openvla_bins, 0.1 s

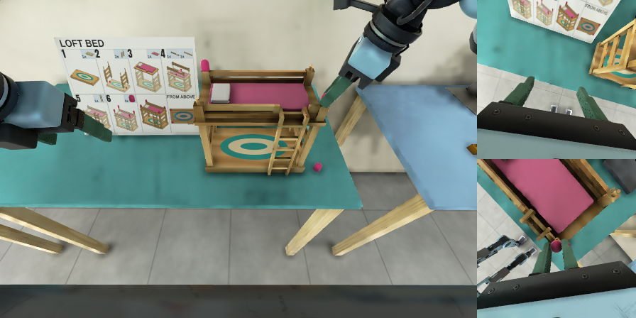R 185 -128 397, -26 44 86, 51 -70 50, 21. L -276 -39 329, -3 21 98, 100 -5 4, 84. Base. Head 0 53. Camera 506, 0 -60 -80

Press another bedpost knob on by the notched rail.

128 127 127 129 128 128 102 128 128 128 128 128 128 194 128 128 128 128 128
